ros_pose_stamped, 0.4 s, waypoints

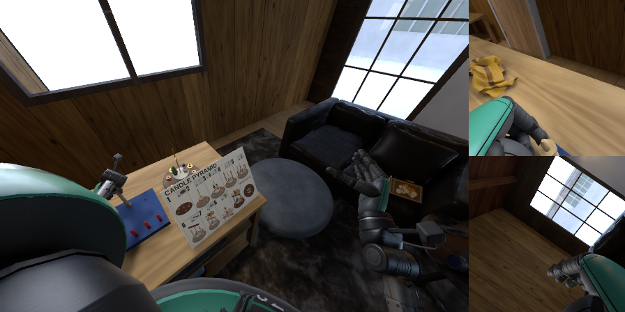R 468 -139 465, 64 75 16, 75 -65 10, 96, tips 15 -12 123, 21 106 124, 4 106 125, -13 107 122, -28 104 102. L 256 690 152, 30 19 -94, 52 -85 0, 4, tips 15 -32 124, 16 -58 126, 7 -44 71, -10 -40 63, -21 -40 56. Base. Head 22 43. Camera 78 31 766, 68 27 -68, 37 -93 0
right_pose: {position: {x: 0.4675, y: -0.1390, z: 0.4649}, orientation: {x: -0.574, y: -0.303, z: -0.705, w: 0.286}}
right_gripper: {position: 0.0960}
right_thumb: {thumb_x: 0.0149, thumb_y: -0.0120, thumb_z: 0.1231}
right_index: {index_x: 0.0211, index_y: 0.1056, index_z: 0.1242}
right_middle: {middle_x: 0.0039, middle_y: 0.1063, middle_z: 0.1253}
right_ring: {ring_x: -0.0125, ring_y: 0.1067, ring_z: 0.1216}
right_little: {little_x: -0.0281, little_y: 0.1044, little_z: 0.1022}
left_pose: {position: {x: 0.2564, y: 0.6902, z: 0.1519}, orientation: {x: -0.948, y: -0.265, z: -0.171, w: 0.050}}
left_gripper: {position: 0.0036}
left_thumb: {thumb_x: 0.0149, thumb_y: -0.0324, thumb_z: 0.1241}
left_index: {index_x: 0.0157, index_y: -0.0581, index_z: 0.1255}
left_middle: {middle_x: 0.0065, middle_y: -0.0439, middle_z: 0.0706}
left_ring: {ring_x: -0.0099, ring_y: -0.0401, ring_z: 0.0626}
left_little: {little_x: -0.0210, little_y: -0.0398, little_z: 0.0559}
base: {forward: 0.0000, left: 0.0000, turn_left: 0.000}
head: {pan: 0.384, tilt: 0.749}

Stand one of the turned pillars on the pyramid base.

right_pose: {position: {x: 0.4674, y: -0.1391, z: 0.4649}, orientation: {x: -0.574, y: -0.302, z: -0.705, w: 0.286}}
left_pose: {position: {x: 0.2734, y: 0.6848, z: 0.1926}, orientation: {x: -0.950, y: -0.258, z: -0.172, w: 0.049}}
left_gripper: {position: 0.0000}
left_thumb: {thumb_x: 0.0161, thumb_y: -0.0468, thumb_z: 0.1194}
left_index: {index_x: 0.0178, index_y: -0.0448, index_z: 0.1207}
left_middle: {middle_x: 0.0066, middle_y: -0.0439, middle_z: 0.0662}
left_ring: {ring_x: -0.0098, ring_y: -0.0405, ring_z: 0.0583}
left_little: {little_x: -0.0210, little_y: -0.0401, little_z: 0.0535}
base: {forward: 0.0000, left: -0.0001, turn_left: -0.001}
